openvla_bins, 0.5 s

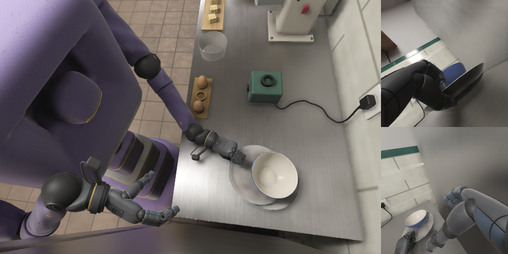R -69 153 485, 73 -19 65, 56 71 -42, 83, tips 17 -11 104, 26 92 107, 7 92 107. L 181 124 731, 78 57 27, -39 10 92, 0, tips 19 -13 107, 26 -26 81, 7 -26 81. Camera 1681, -10 -39 -92

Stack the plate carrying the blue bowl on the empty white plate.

128 128 128 128 128 128 255 128 128 128 128 128 128 128 128 128 125 128 132 131 122 130 73 126 153 129 128 109 142 128 108 142
